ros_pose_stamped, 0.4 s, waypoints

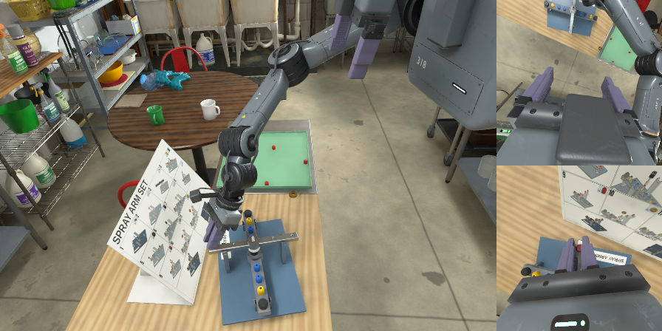R 628 30 1000, 47 19 -86, 36 -93 -1, 14. L 306 25 1454, 15 -13 -98, 1 -99 13, 94. Base. Camera 538 587 1687, -4 -78 -63, -99 12 -8
right_pose: {position: {x: 0.6278, y: 0.0299, z: 1.0004}, orientation: {x: -0.949, y: -0.173, z: -0.257, w: 0.053}}
right_gripper: {position: 0.0137}
left_pose: {position: {x: 0.3058, y: 0.0247, z: 1.4540}, orientation: {x: 0.995, y: 0.012, z: 0.076, w: 0.065}}
left_gripper: {position: 0.0940}
base: {forward: 0.0000, left: 0.0000, turn_left: 0.000}

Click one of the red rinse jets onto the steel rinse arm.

right_pose: {position: {x: 0.6269, y: 0.0287, z: 0.9944}, orientation: {x: -0.949, y: -0.172, z: -0.257, w: 0.053}}
right_gripper: {position: 0.0001}
left_pose: {position: {x: 0.3057, y: 0.0247, z: 1.4539}, orientation: {x: 0.995, y: 0.012, z: 0.076, w: 0.065}}
base: {forward: 0.0000, left: -0.0001, turn_left: 0.000}
